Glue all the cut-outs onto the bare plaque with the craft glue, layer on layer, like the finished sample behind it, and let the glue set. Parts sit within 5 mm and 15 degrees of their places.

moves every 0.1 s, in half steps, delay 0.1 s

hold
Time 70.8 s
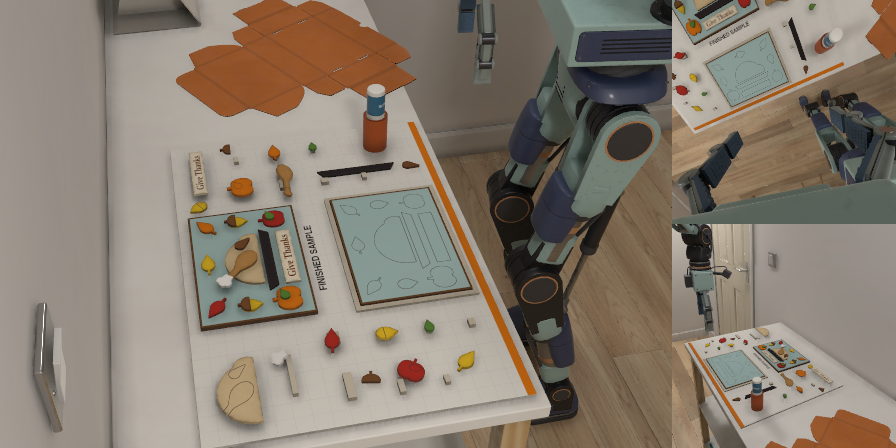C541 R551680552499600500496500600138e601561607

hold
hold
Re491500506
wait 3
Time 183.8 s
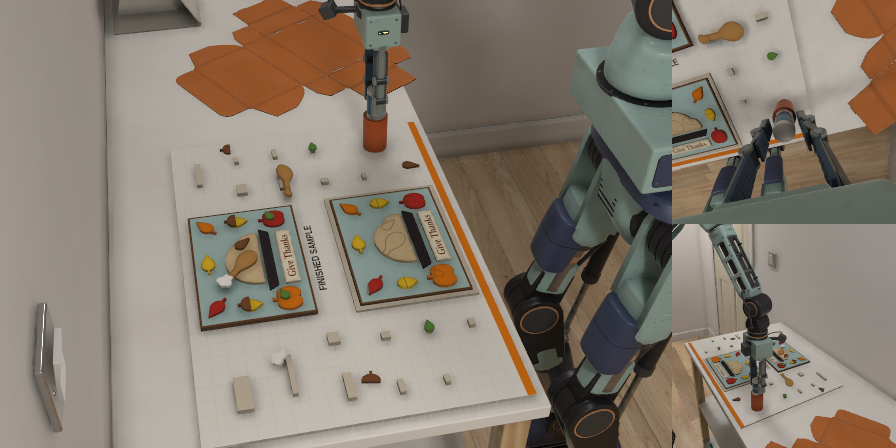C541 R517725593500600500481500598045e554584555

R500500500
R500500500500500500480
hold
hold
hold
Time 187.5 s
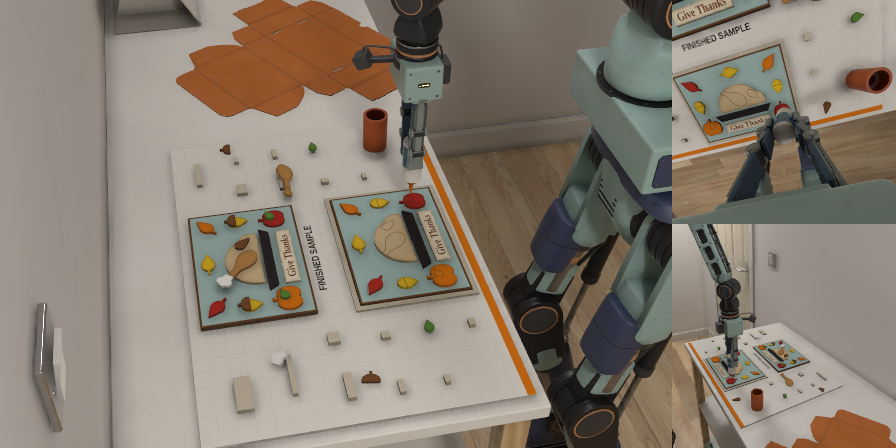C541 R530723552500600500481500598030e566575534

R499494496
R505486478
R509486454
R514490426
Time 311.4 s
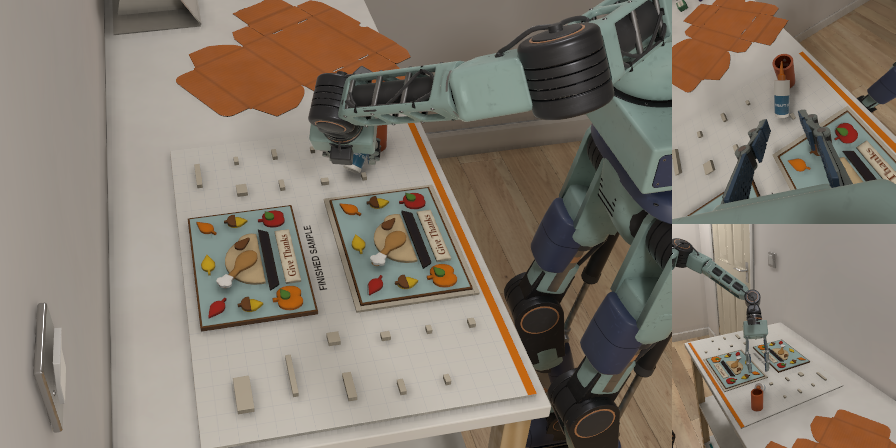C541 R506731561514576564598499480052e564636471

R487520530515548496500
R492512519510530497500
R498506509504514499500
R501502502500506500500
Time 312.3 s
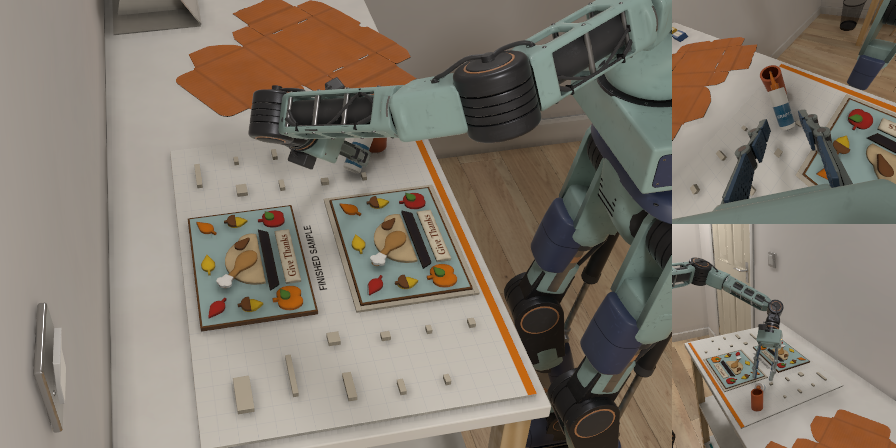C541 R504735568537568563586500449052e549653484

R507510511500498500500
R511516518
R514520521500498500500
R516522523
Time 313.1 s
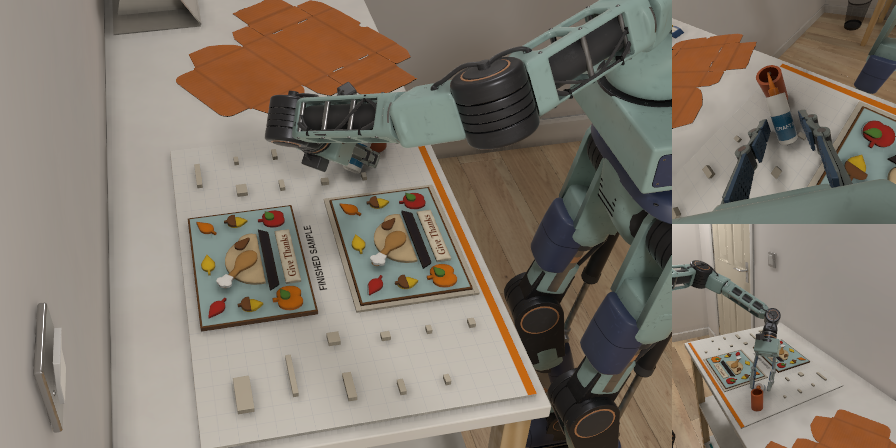C541 R508742575536568564587500451052e548655485

hold
hold
R500500500500500500472
hold
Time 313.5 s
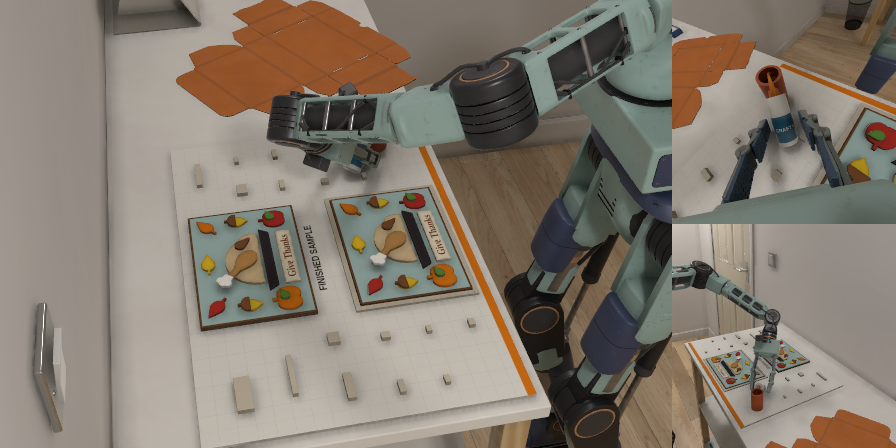C541 R509742575536568564587500451052e548656485

hold
hold
hold
hold
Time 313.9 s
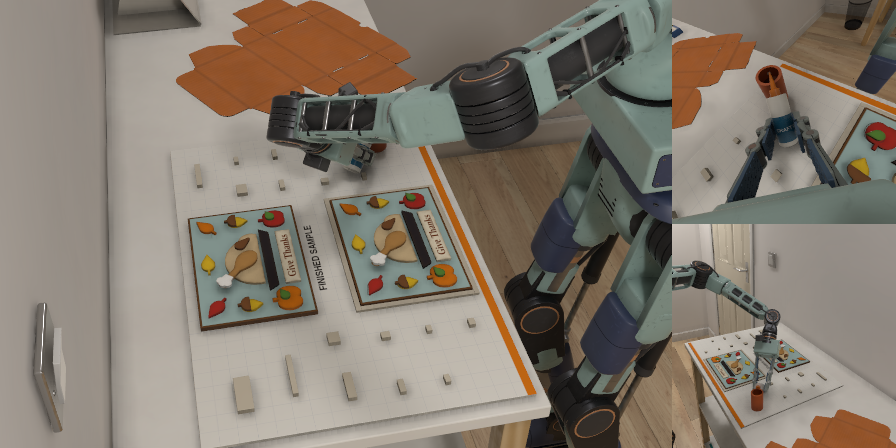C541 R509742575536568563587500451030e548656485

R500500500500500500494
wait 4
R500496500
R500488500
R500472500
R502458499e508480490
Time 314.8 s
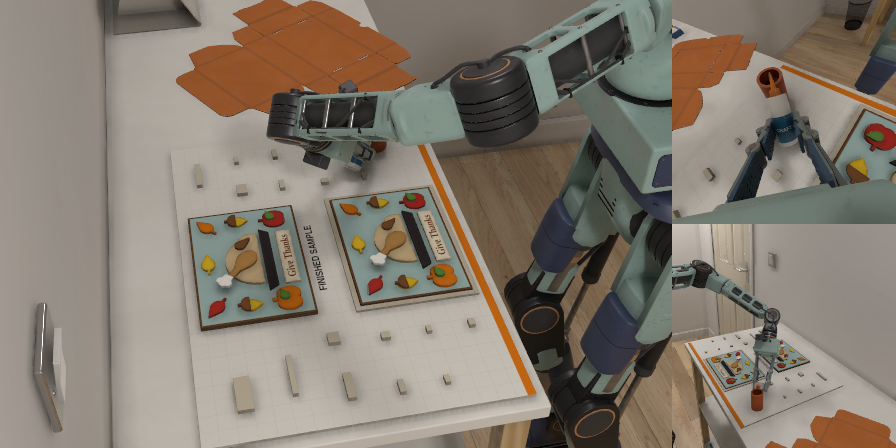C541 R509741575536568563587500451029e548655485

R499446498
R499440498
R500438500
R502440501
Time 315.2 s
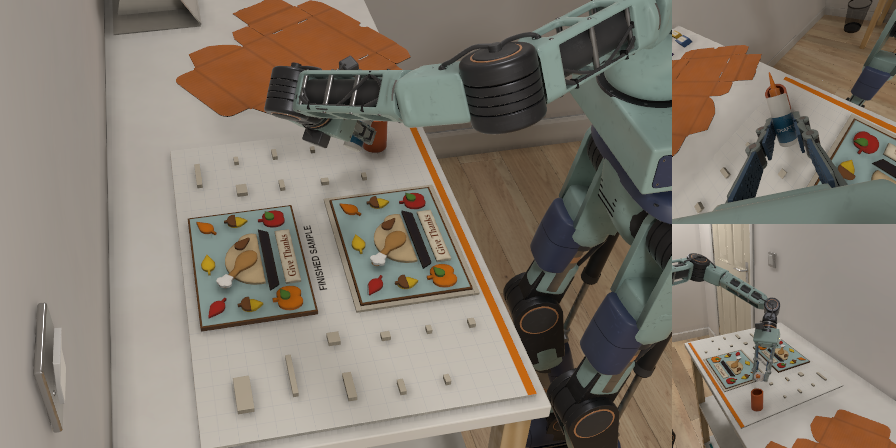C541 R509729575535569563587500451029e550648483

R502442501496502501500
R501450504489502505500
R502466508480504511500
R506482509473506515500
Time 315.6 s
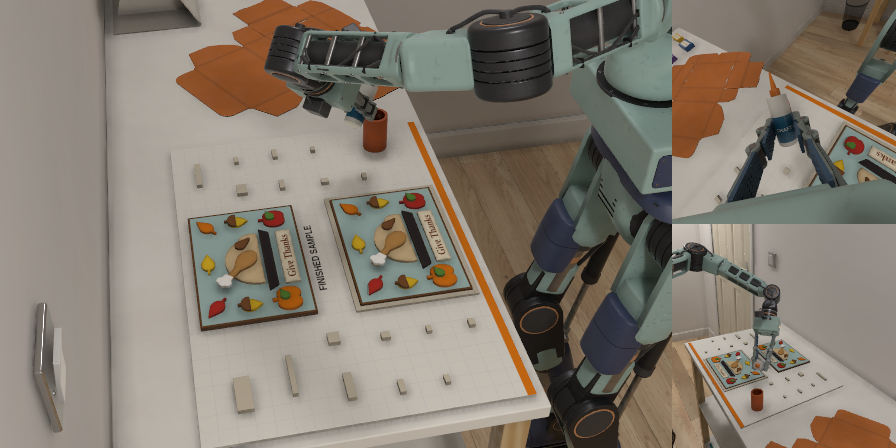C541 R509717576534573559587500450029e551638483

R507490511466508521500e491418537
R507494511463510524500
R507496513461510525500
R507498513460508527500
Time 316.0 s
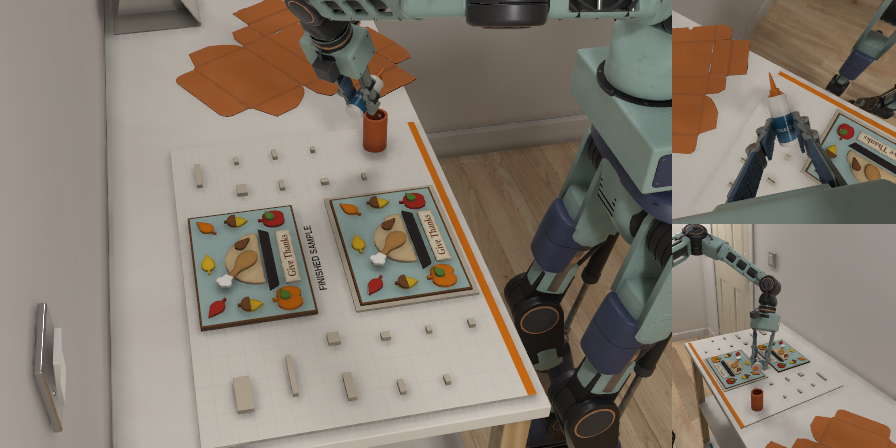C541 R511715578524590536583500445029e549620491

R507496513460508529500
R507494511462510529500
R507494511462510529500
R507494513462510529500
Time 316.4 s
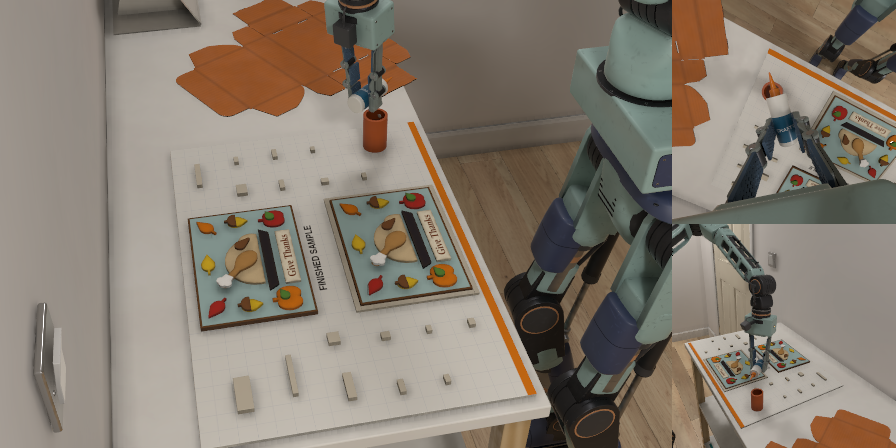C541 R512714581504600506579500439029e548600510

R508494514463510531500
R506494513463508532500e505466606
R506492513465508532500
R506492513465508532500
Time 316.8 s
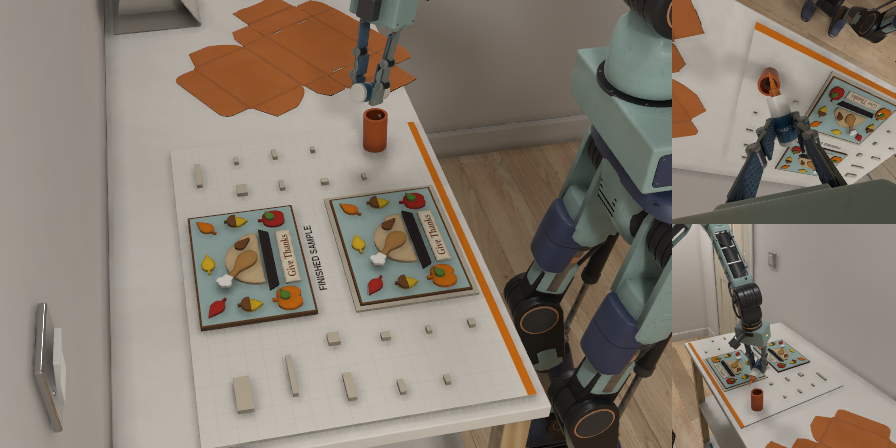C541 R514713584481596479575500434029e549589533

R506492513465508532500
R508492514466510534500
R508492514466510534500
R506492515466508536500
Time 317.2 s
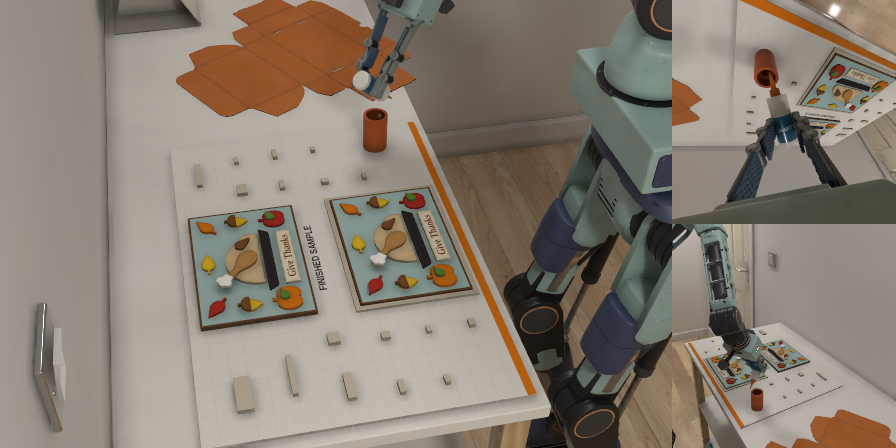C541 R516712587456579458570500428029e550589556

R507492517468508535500
R508492516470510535500e499556598
R508492516470510535500
R508494514468508537500
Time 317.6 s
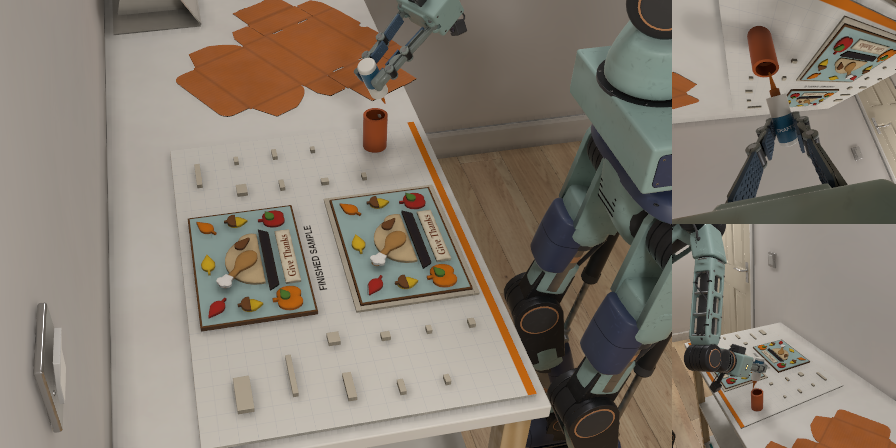C541 R517710590435553445565500424029e549598578

R508492516470508537500
R510492514474508534500e539558593
R507494511480506526500e551540582
R504496509485506521500e548528564
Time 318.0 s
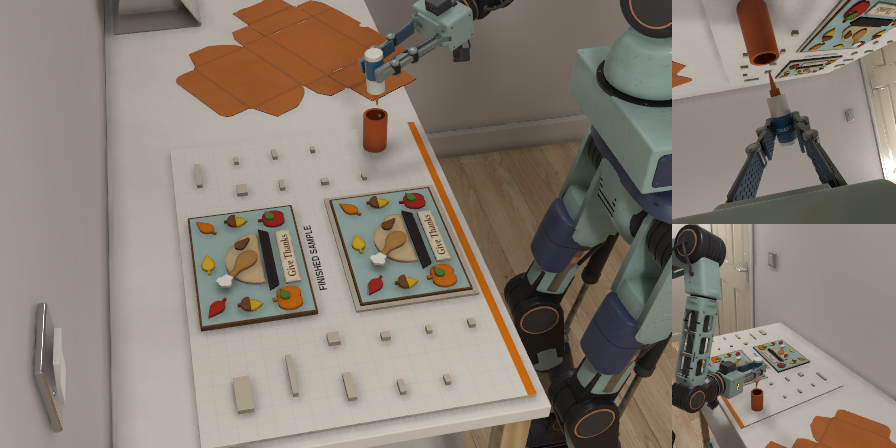C541 R519709593422521442560500420029e554613599

R503498505490504511500e534516541
R501498502497500505500
Re510500508
R499502498500500500500
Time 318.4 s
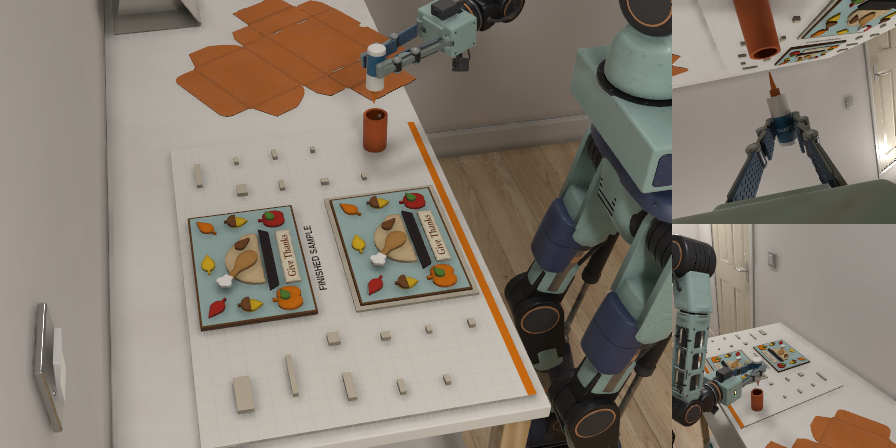C541 R519708594419512442558501419029e562617608

hold
hold
hold
R502500501
R504504501e513498509
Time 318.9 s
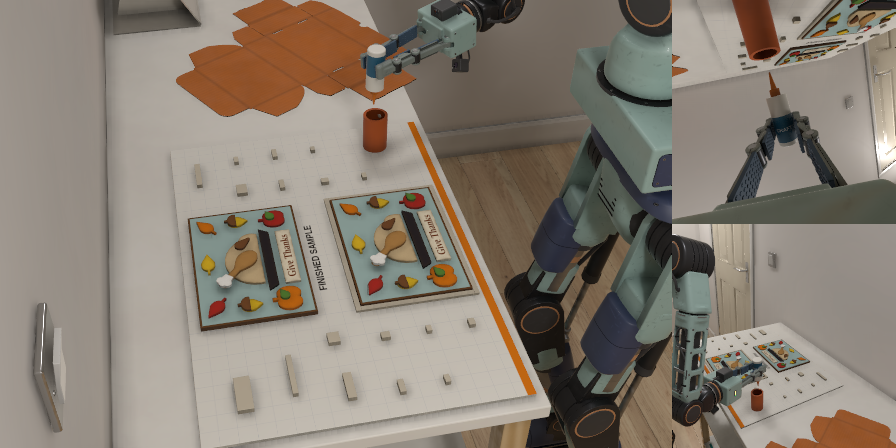C541 R519708594419512442558500419029e563617609

R506514500e519508518
R507522502e518520522
R505532503
R501538502
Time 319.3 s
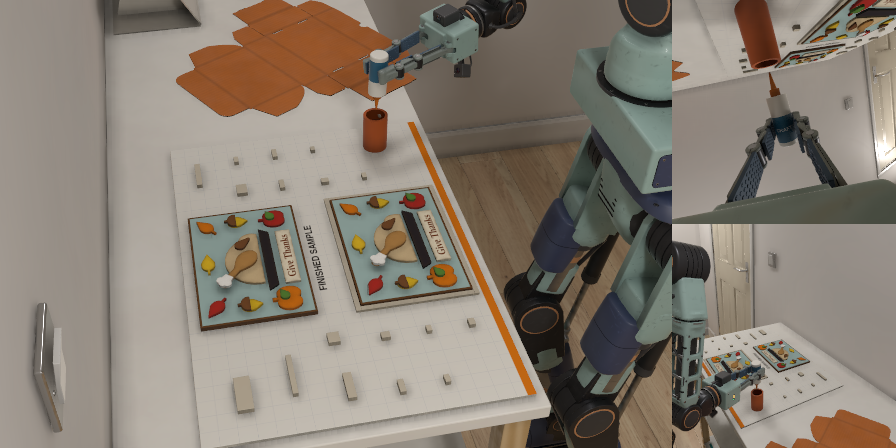C541 R521712594419511442558500419029e566619612

R500538500
R500532500
R500522500
R500512500
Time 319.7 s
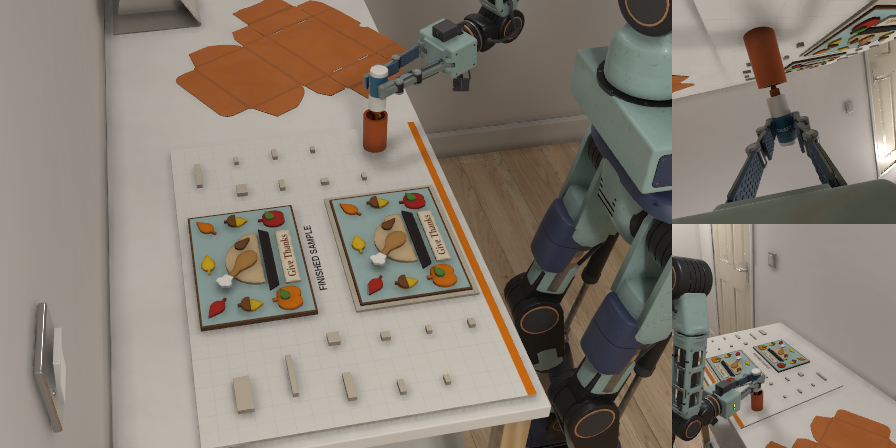C541 R521720594419511442558500419029e565626615

hold
hold
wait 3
R500502500
R500506500
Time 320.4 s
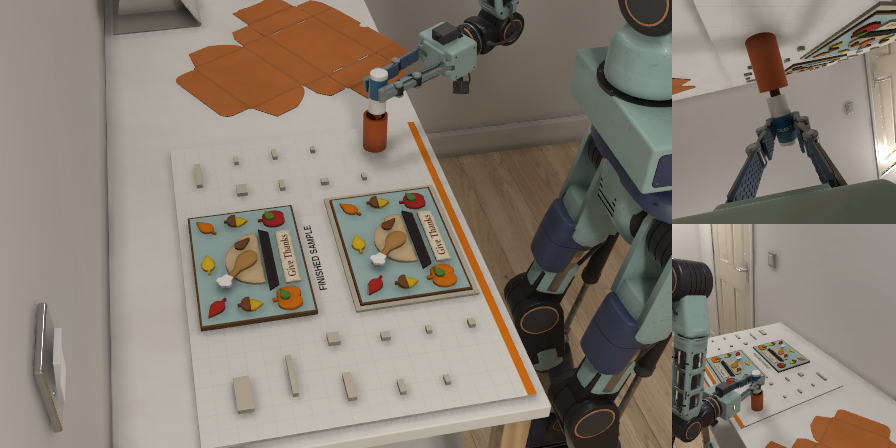C541 R521720594419512442558500419029e565627615

R500510500
R500510500
R500508500
R500508500
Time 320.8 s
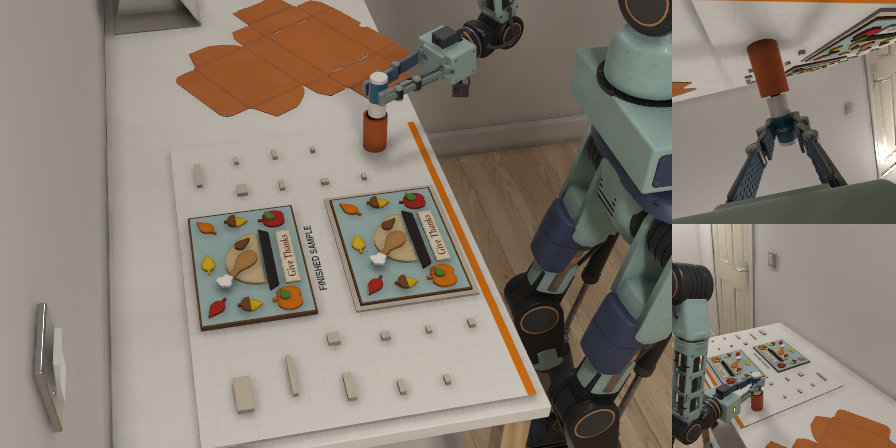C541 R521722594419511442558500419029e565629616

R498510501
R500500500
hold
hold
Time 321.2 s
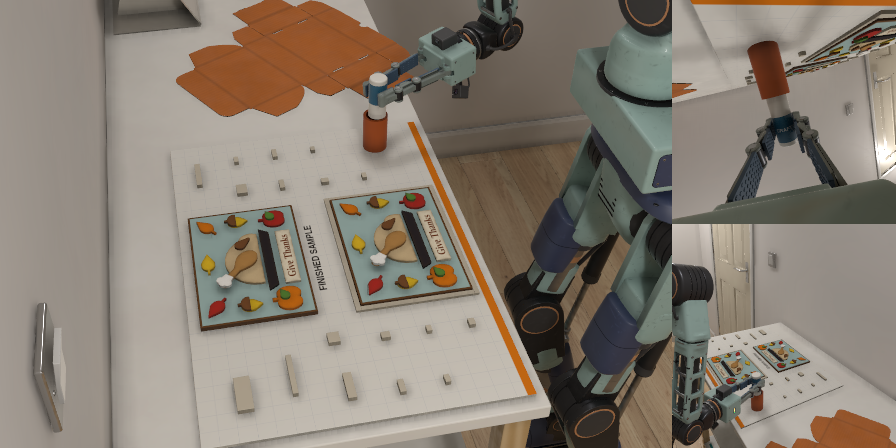C541 R521723594419512442558500419029e565629616

hold
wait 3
R498498501
R498496501
R500496500498500501500
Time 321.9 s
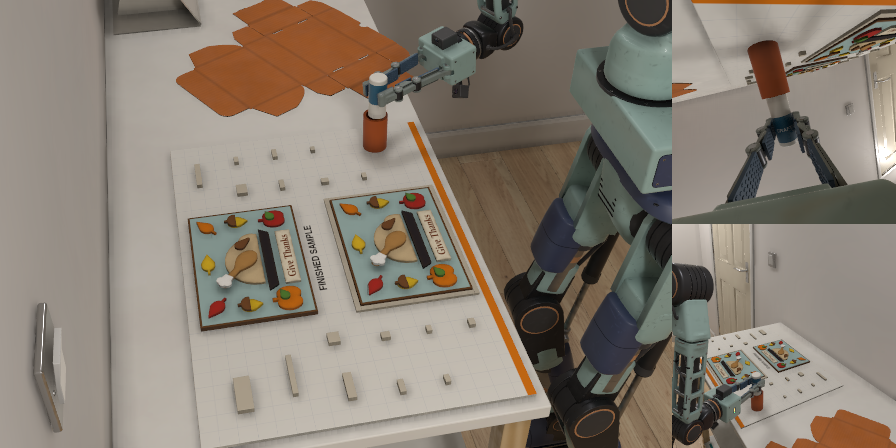C541 R520723594419512442558500419029e565629616

R500498500497500503500
R498498501497500505500
R498500501497500505500
hold
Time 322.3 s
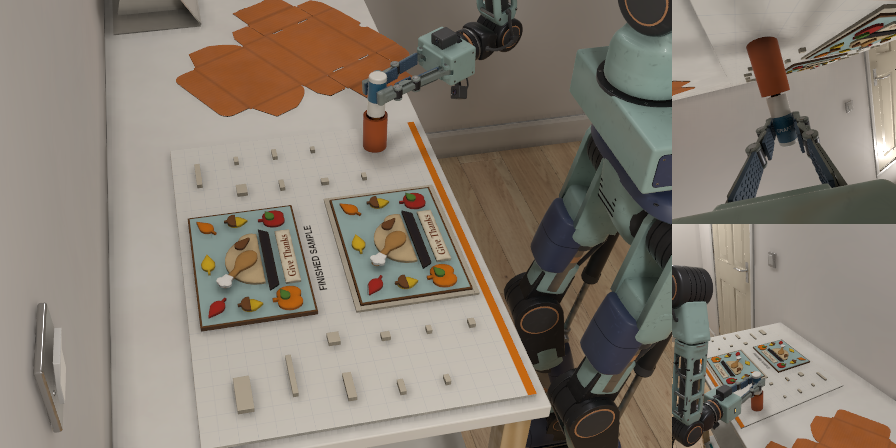C541 R520722594419509442558500419029e566630616

hold
R500502500
R500506500
R500508500
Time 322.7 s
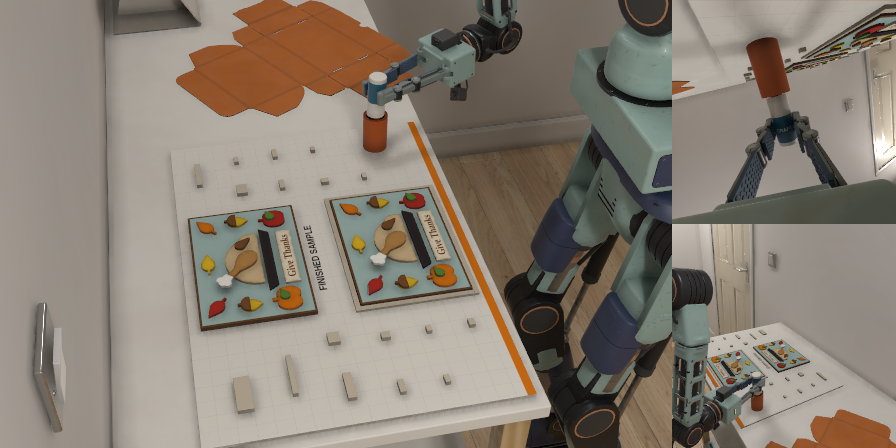C541 R520723594419508442558500419029e566631617

R500508500
R500510500
R500510500
R500508500
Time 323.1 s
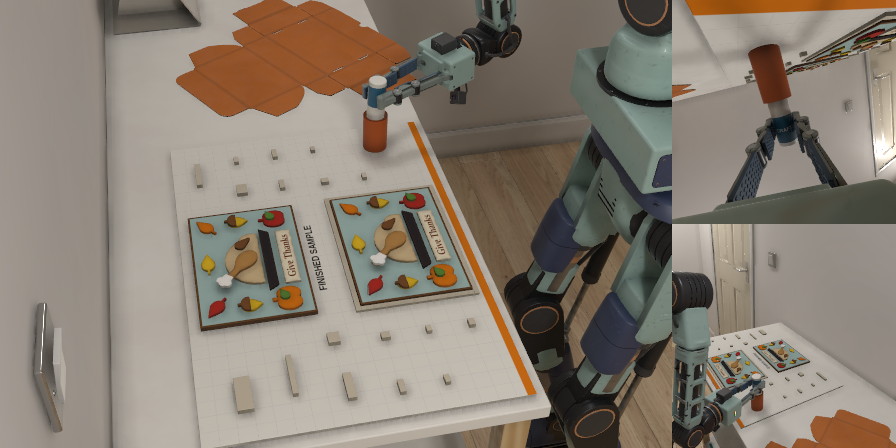C541 R520725594419508442558500419029e566633617

R500508500
R500508500
R500508500
R500510500
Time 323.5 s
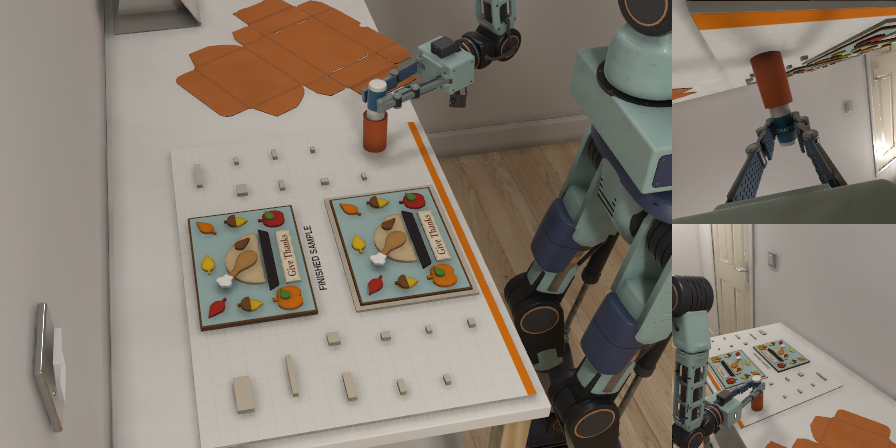C541 R520726594419508442558500419029e566635617

R500510500
R500510500
R500508500
R500500500
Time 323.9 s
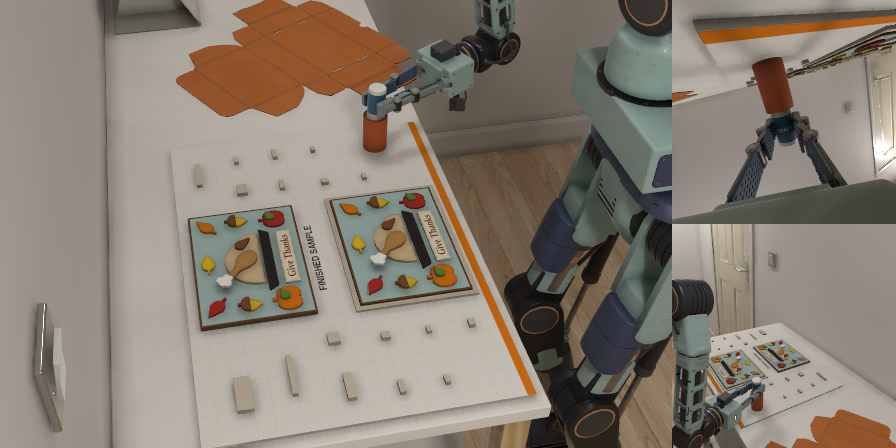C541 R520728594419507442558500419029e566637618

hold
hold
hold
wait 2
R500500500500500500540
